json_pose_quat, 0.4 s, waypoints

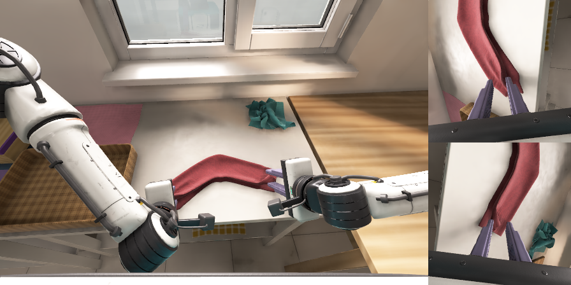R 393 -174 806, 58 11 -81, 80 14 59, 28. L 337 119 807, 57 12 -81, -80 -15 -59, 28. Base. Head 0 52. Camera 145 -1 1298, 61 0 -79, 0 -100 0
{"right": {"position": [0.393, -0.174, 0.806], "rotation": [0.195, 0.610, 0.730, 0.239], "gripper": 0.028}, "left": {"position": [0.337, 0.119, 0.807], "rotation": [0.240, -0.733, 0.606, -0.193], "gripper": 0.028}, "base": [0.000, 0.000, 0.000], "head": [0.000, 0.909]}

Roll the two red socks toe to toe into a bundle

{"right": {"position": [0.378, -0.126, 0.825], "rotation": [0.146, 0.686, 0.691, 0.176], "gripper": 0.034}, "left": {"position": [0.342, 0.160, 0.837], "rotation": [0.172, -0.755, 0.618, -0.137], "gripper": 0.036}, "head": [-0.002, 0.909]}
